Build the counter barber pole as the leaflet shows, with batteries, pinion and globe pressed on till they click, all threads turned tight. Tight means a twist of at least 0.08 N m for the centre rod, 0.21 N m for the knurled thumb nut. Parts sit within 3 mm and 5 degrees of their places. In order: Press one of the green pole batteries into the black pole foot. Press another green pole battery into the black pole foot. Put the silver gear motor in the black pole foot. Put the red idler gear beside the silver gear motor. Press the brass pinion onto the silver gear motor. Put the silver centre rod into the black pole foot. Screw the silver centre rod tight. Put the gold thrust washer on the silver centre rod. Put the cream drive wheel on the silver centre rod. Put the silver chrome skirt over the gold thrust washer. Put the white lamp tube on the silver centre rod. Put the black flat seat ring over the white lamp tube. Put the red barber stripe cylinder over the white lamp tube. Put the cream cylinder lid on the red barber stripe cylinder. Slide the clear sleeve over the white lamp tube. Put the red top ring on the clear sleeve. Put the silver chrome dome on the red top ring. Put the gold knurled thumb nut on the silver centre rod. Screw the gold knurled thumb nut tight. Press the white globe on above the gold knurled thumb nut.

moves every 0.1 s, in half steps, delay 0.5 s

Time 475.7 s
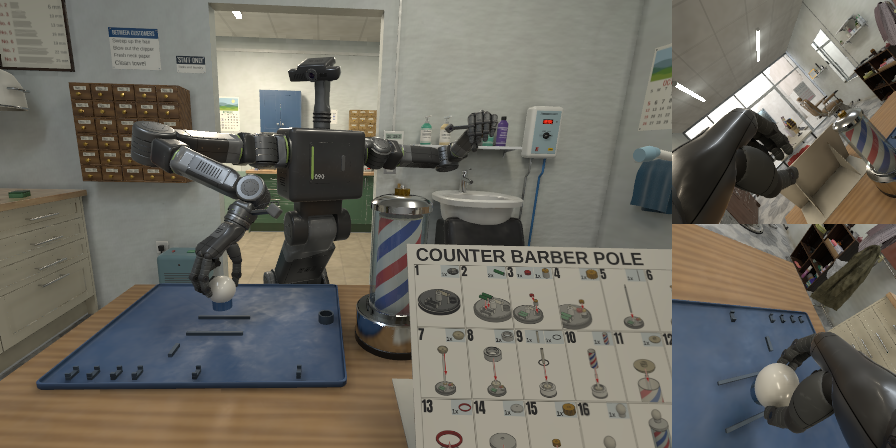C512 R438565418500600500434500425050t515513624i524578625m507578625r490541557l478541552e384493463 L595489484475571435536570562016t515469624i521438625m504438626r488438622l472435609e616502600

R537384497500488500500
R541388497500488500500
R550392497500486500500
R563400497500486500500e549442482
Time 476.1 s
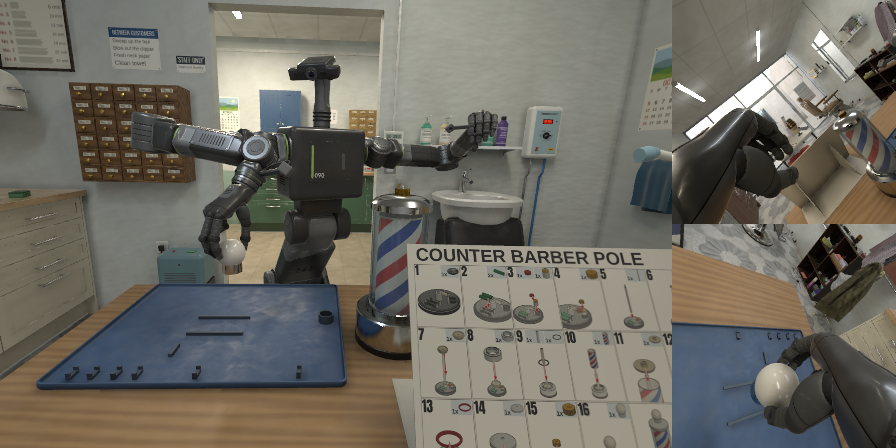C512 R444544418500600500440500420050t515513624i524578625m507578625r490543556l478542551e385486463 L595490484475571435536570562016t515469624i521438625m504438626r488438622l472435609e616502600

R574408496500486500500
R588420495500486500500
R597432495500486500500e581434483
R603446494500486500500e589436486
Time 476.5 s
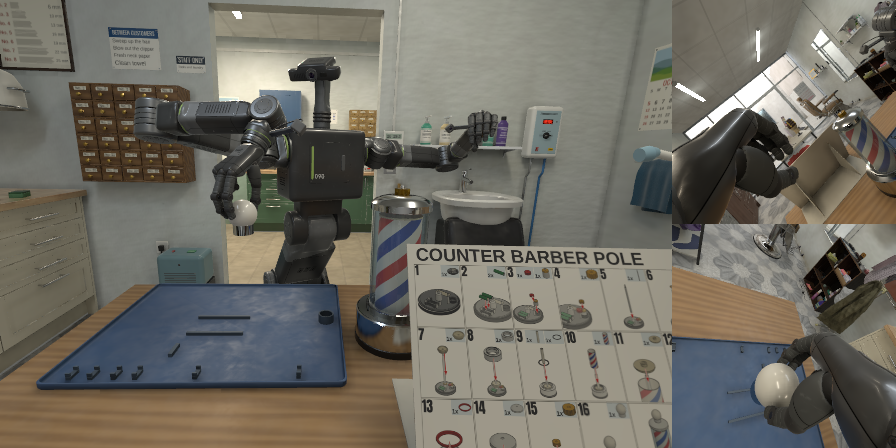C512 R452522417501600500447500415050t515513624i524578625m507578625r490543556l478542551e389479461 L595489484475571435536570562016t515469624i521438625m504438626r488438622l472435609e616502600

R609458493500488500500e596446485
R614468493500488500500
R614474495499488498500
R615478492499488498500
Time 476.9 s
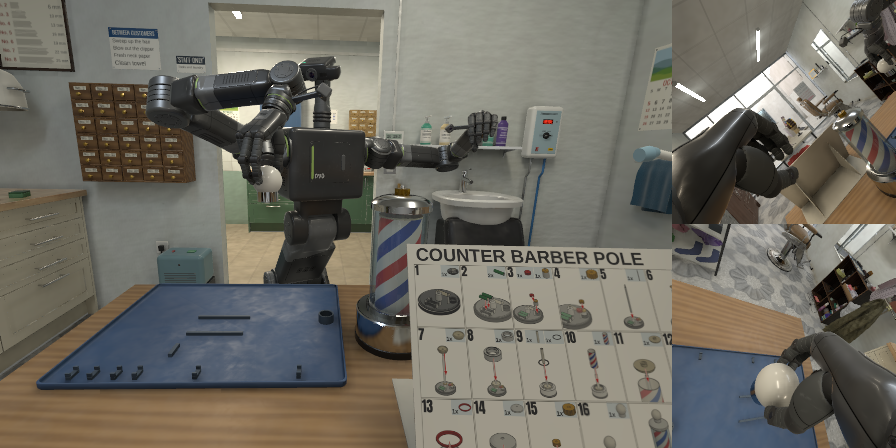C512 R468507416500600500455500411050t515513624i524578625m507578625r490543556l478542551e402467457 L595489484475571435536570562016t515469624i521438625m504438626r488438622l472435609e616502600

R614480493499488498500
R615484492500488500500
R616486494499488498500
R614490495499488498500
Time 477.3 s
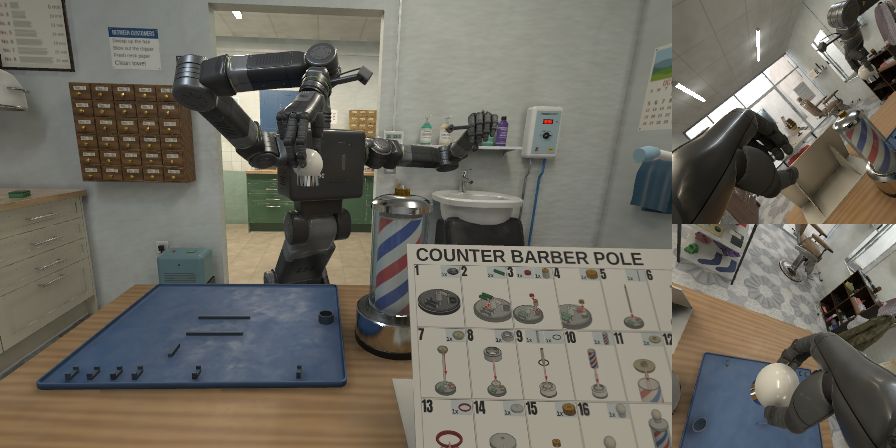C512 R489500415500600500463500407050t515513624i524578625m507578625r490543556l478542551e421459454 L596489484475571435536570562016t515469624i521438625m504438626r488438622l472435609e616502600

R610494495499488498500
R592502495499490498500t503524496
R562514498499492498500
R531516500
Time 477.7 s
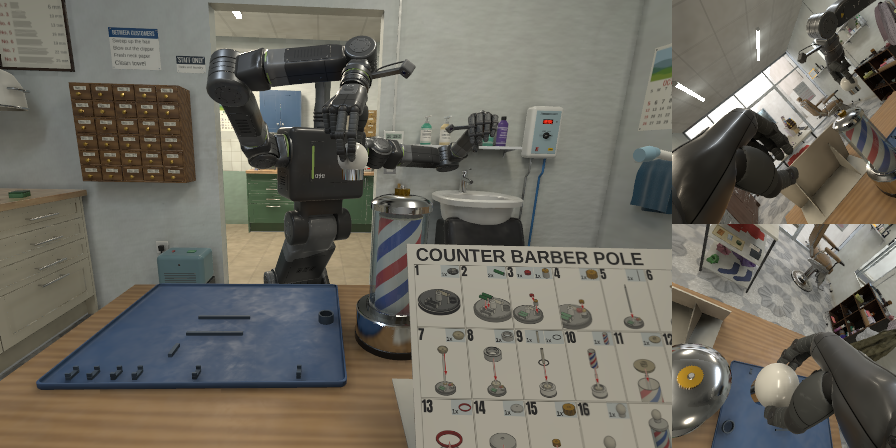C512 R515497413500600501471501404050t515513624i524578625m507578625r490543556l478542551e442457453 L596489483475571435536570562016t515469624i521438625m504438626r488438622l472435609e616502600

R509510500
hold
R496498500
hold
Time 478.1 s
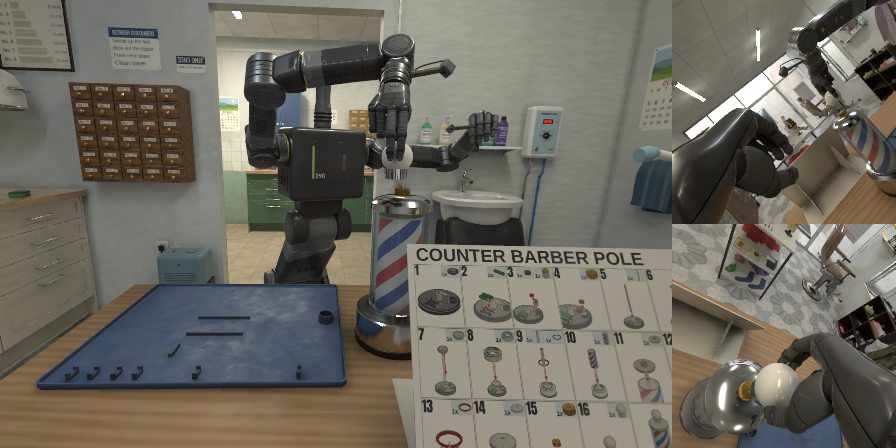C512 R531498412500600501477501403050t516513624i524578625m507577625r490543556l478542551e459459455 L596489484475571435536570562016t515469624i521438625m504438626r488438622l472435609e616502600

hold
hold
R494498501
R492496502
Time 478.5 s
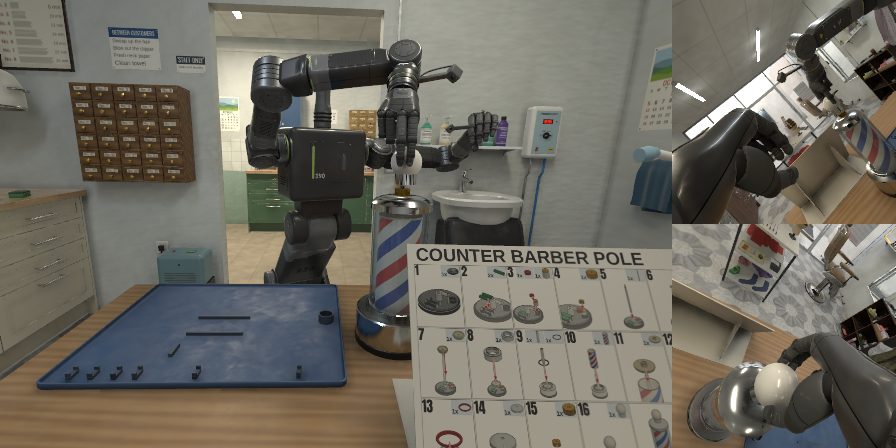C512 R532499412501600500477501403050t516513624i524578625m507577625r490543556l478542551e460459455 L596489483475571435536570562016t515469624i521438625m504438626r488438622l472435609e616502600

Rt500524496
hold
hold
R496508502499500503500
R495516503498500505500
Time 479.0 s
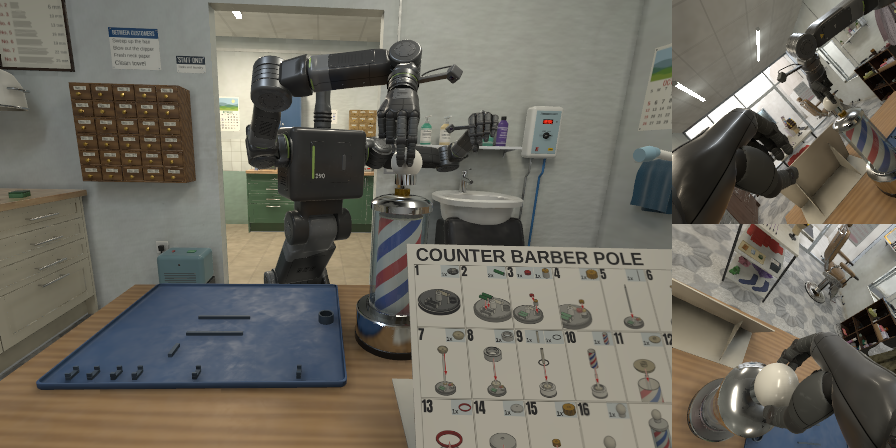C512 R532499412501600500477501403050t516513624i524578625m507577625r490543556l478542551e459459454 L596489483475571435536570562016t515469624i521438625m504438626r488438622l472435609e616502600

R495520503
R496516502
hold
hold
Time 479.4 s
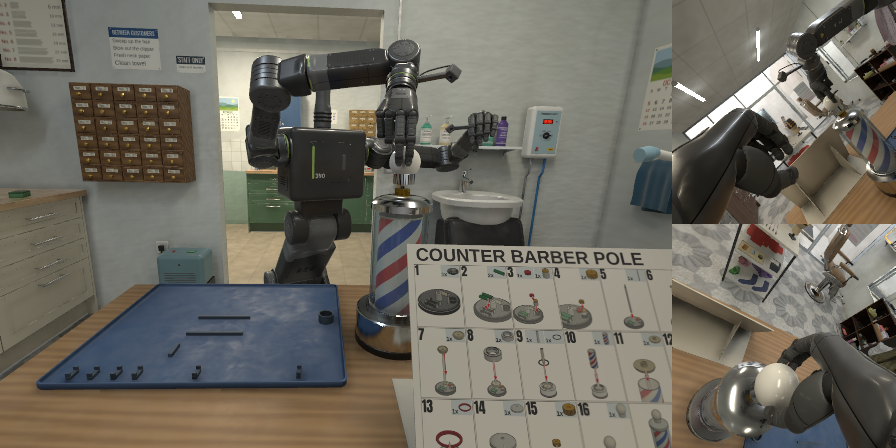C512 R531499412500600500477500403050t515513624i524578625m507577625r490543556l478542551e459459454 L596489483475571435536570562016t515469624i521438625m504438626r488438622l472435609e616502600

hold
R496498502t502529494i498486498m499485496
R496502502t503537490i498482497m499481494
R496506500t503538490i498481497
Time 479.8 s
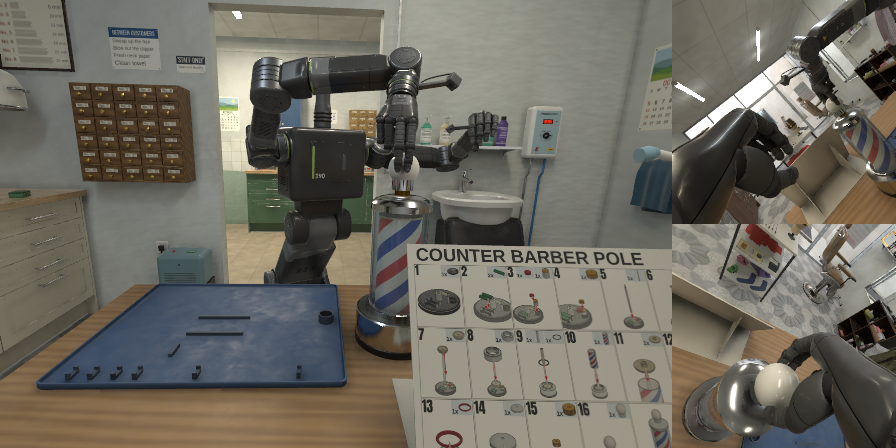C512 R531503412498600500477499403050t515513624i524578625m507577625r490543556l478542551e460461454 L596489483475571435536570562016t515469624i521438625m504438626r488438622l472435609e616502600

R496510500t503539489i498480496m500480494
R497508499t503539489
R498508501
R498510501
R496514502
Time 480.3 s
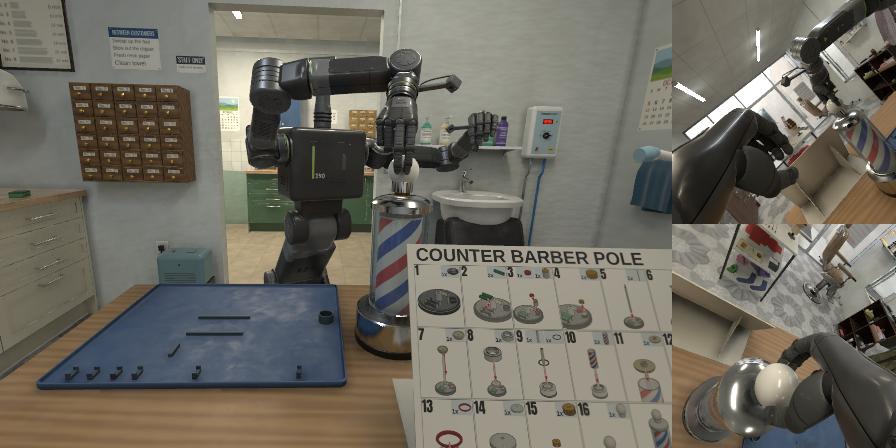C512 R531504412498600500477499403049t515514624i524578625m506577625r490543556l478542551e460461454 L596489483475571435536570562016t515469624i521438625m504438626r488438622l472435609e616502600

R498516501
R498520501
R498522501
R498526501
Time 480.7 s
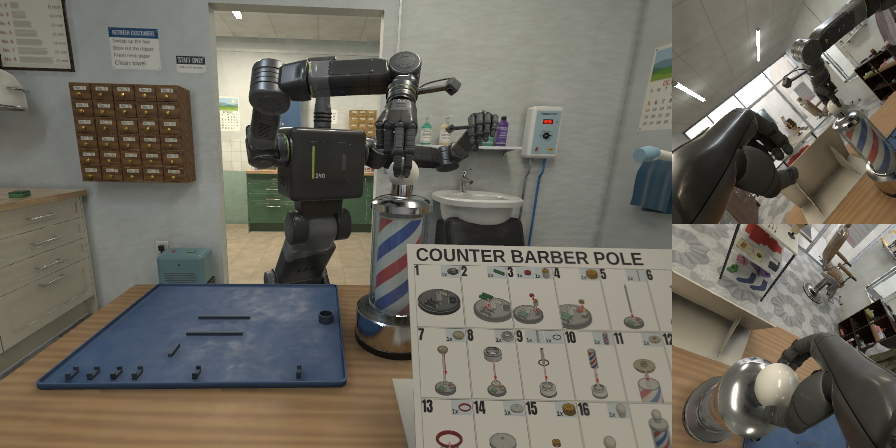C512 R531504412499600499477499403049t515514624i524578626m506577625r490543556l478542551e459461453 L596489484475571434536570562016t515469624i521438625m504438626r488438622l472435609e616502600

R497528499
hold
hold
Rt501520497i499490499m500489498
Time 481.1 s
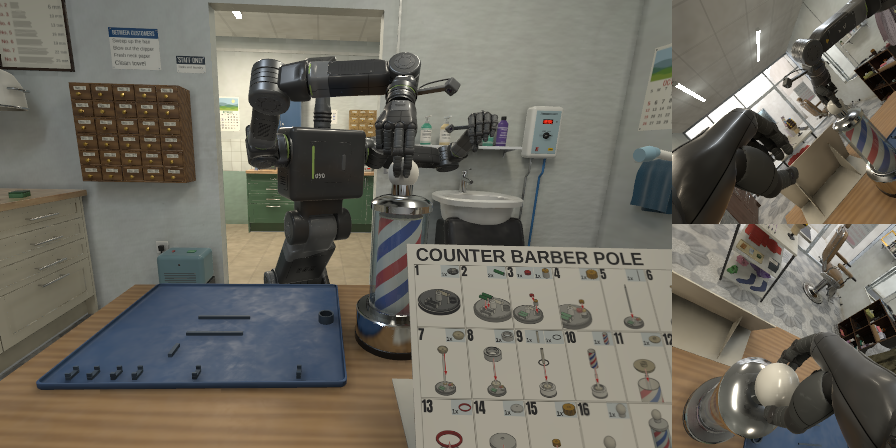C512 R531505412499600499477499403049t515514624i524578625m506577625r490543556l478542551e459462453 L596489484475571434536570562016t515469624i521438625m504438626r488438622l472435609e616502600

R497524499t499500500i500499500m500499500
R497522499t500499500i500501500m500501500
R498520501t500499500i500502500m500502500
R500502500t501498500i500502500m500502500
Rt500497500i500503500m500503500
R497492504t500493500i500508500m500508500r500499504l501498502
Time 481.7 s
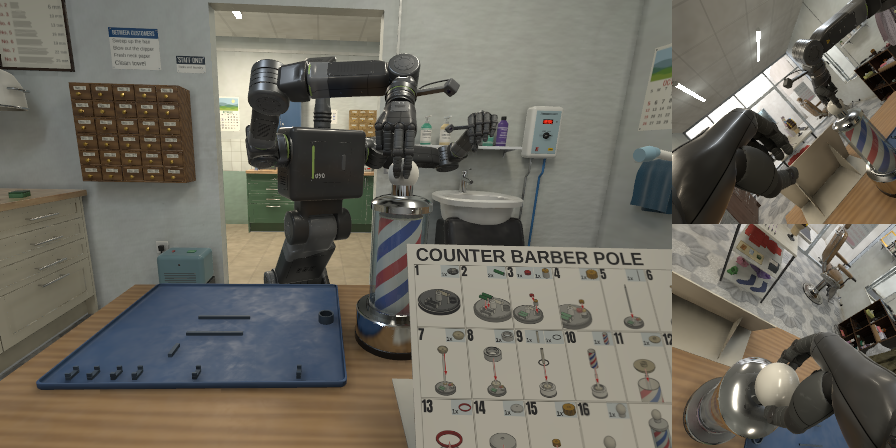C512 R531505412499600499477498403050t515513624i524579626m506577625r490543556l478542551e459462453 L596489484475571434536570562016t515469624i521438625m504438626r488438622l472435609e616502600

R497492504t500490500i500512500m500513500l500499503
R496492502t500492500i500509500m500510500r500498507l501498506
R496492500t500496500r500500504l500499504
R496478500r500501503
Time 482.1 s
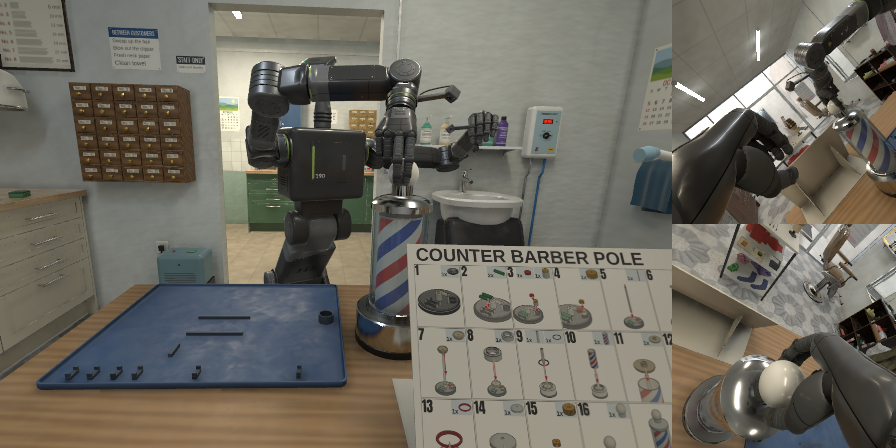C512 R531508412498600500477499403055t515510624i524581626m506580625r490543556l478542551e459463453 L596489483475571435536570562016t515469624i521438625m504438626r488438622l472435609e616502600

R496462502r500500502l500500502
R498446501
R496442505t500501500
R485442514r500499501l501500501
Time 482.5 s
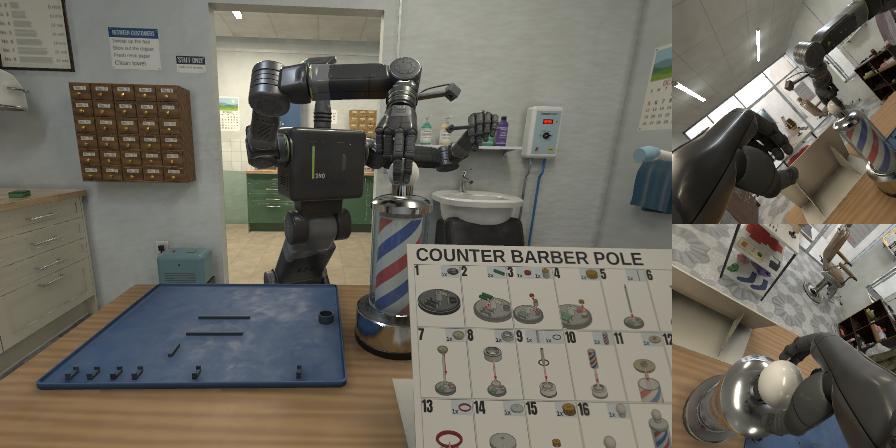C512 R531507412498600500477499403075t515501624i524592626m506591625r490541562l478540556e459462453 L596489483475571435536570562016t515469624i521438625m504438626r488438622l472435609e616502600

R473448530r500499501
R455462548r500499501
R444474562r500500501l500499501e443468507
R437482570r500500501e436458515
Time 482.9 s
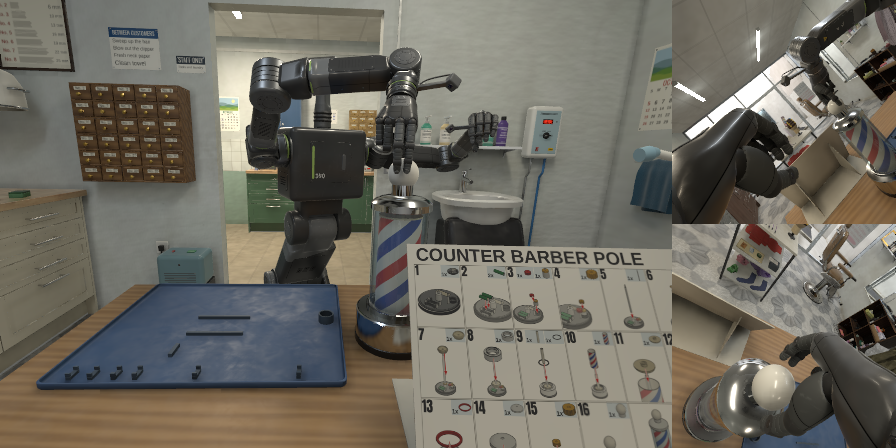C512 R531499412498600500477499403075t515501624i524592626m506591625r490541564l478540558e460459455 L596489484475571435536570562016t515469624i521438625m504438626r488438622l472435609e616502600

R440486571e438454523
R446488561e448456525
R458492549e461464525
R474494529e478476518
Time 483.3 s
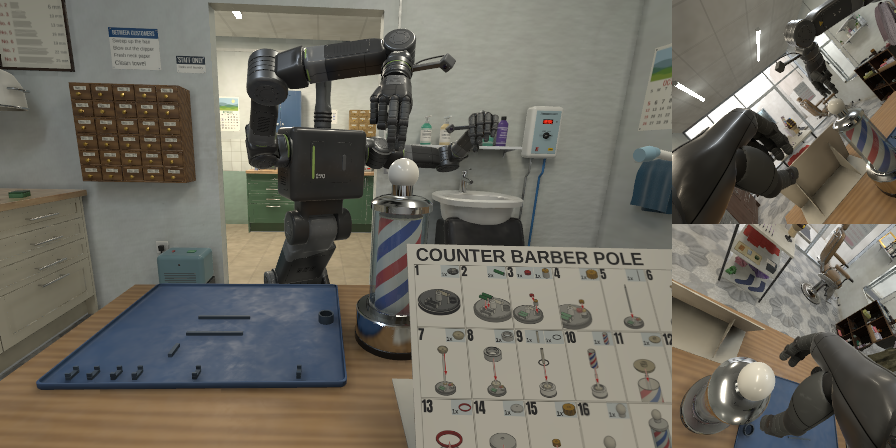C512 R525491420498600499477499403075t515502624i524592626m506591625r490540565l479539559e452454456 L596489483475571435536570562016t515469624i521438625m504438626r488438622l472435609e616502600

hold
hold
hold
hold
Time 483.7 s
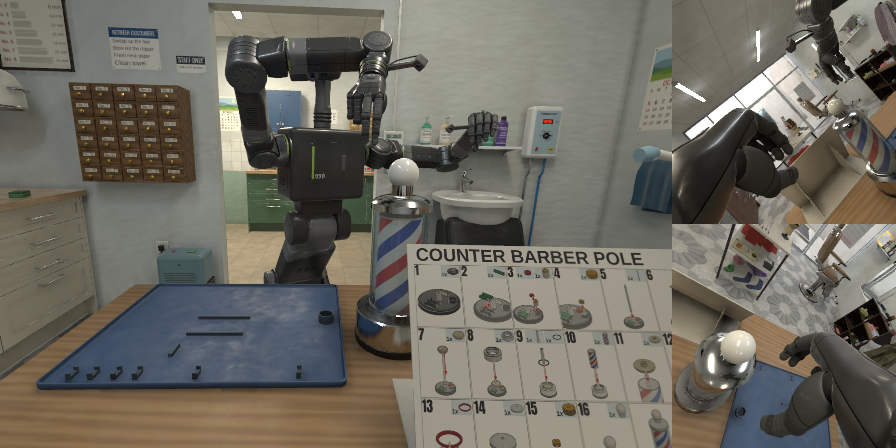C512 R516489431498600499477499403075t515502624i524592626m506591625r490540566l479539560e442445461 L596489484475571435536570562016t515469624i521438625m504438626r488438622l472435609e616502600

hold
hold
hold
hold
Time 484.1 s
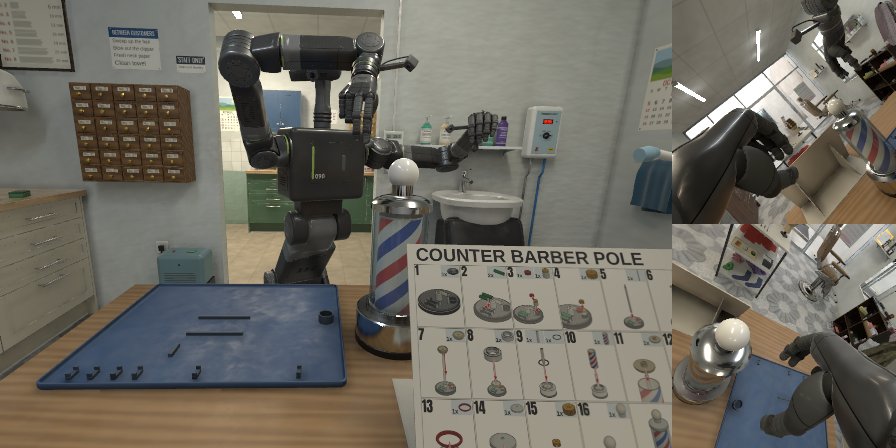C512 R514489434498600500477499403075t515502624i524592626m506591625r490540566l479539560e441444462 L596489484475571435536570562016t515469624i521438625m504438626r488438622l472435609e616502600

hold
hold
hold
hold
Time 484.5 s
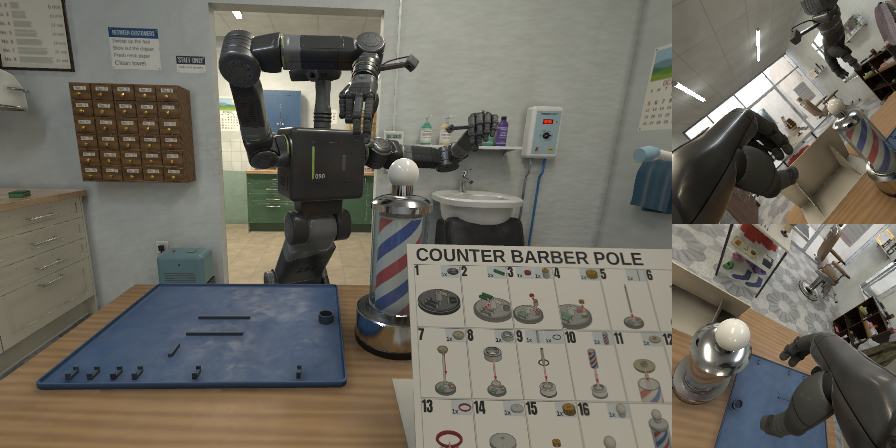C512 R514489434498600500477499403075t515502624i524592626m506591625r490540566l479539560e441444462 L596489484475571435536570562016t515469624i521438625m504438626r488438622l472435609e616502600

hold
hold
hold
hold
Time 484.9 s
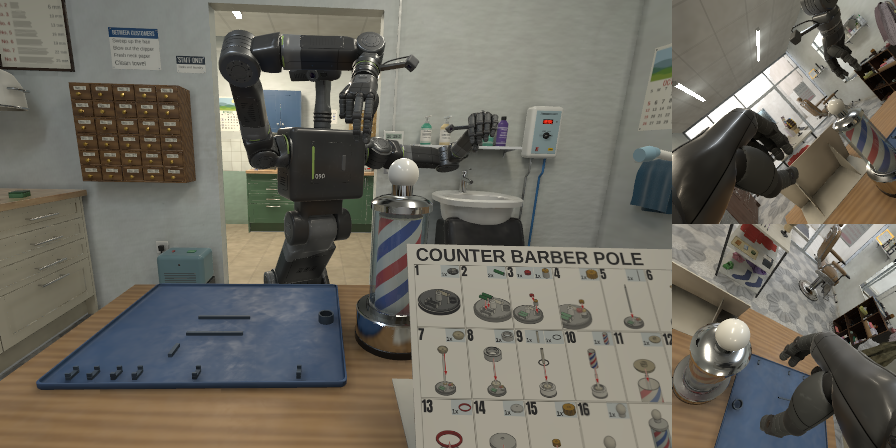C512 R514489434498600500477499403075t515502624i524592626m506591625r490540566l479539560e441444462 L596489484475571435536570562016t515469624i521438625m504438626r488438622l472435609e616502600

done
